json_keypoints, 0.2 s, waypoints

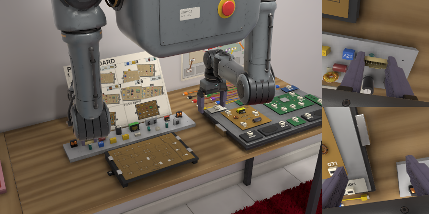R 330 -319 92, 0 0 -100, 0 100 0, 94. L 392 187 52, 1 0 -100, 0 100 0, 35. Base. Camera -787 451 840, 79 -38 -49, -45 -89 -2
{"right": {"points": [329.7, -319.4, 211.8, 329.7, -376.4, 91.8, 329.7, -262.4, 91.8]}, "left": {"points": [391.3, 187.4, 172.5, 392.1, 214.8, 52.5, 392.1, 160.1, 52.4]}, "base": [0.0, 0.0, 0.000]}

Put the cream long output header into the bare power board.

{"right": {"points": [329.7, -319.6, 211.9, 329.7, -376.6, 91.9, 329.7, -262.6, 91.9]}, "left": {"points": [379.4, 140.4, 173.5, 380.0, 150.3, 53.5, 380.0, 130.3, 53.5]}, "base": [-0.2, 0.0, 0.000]}
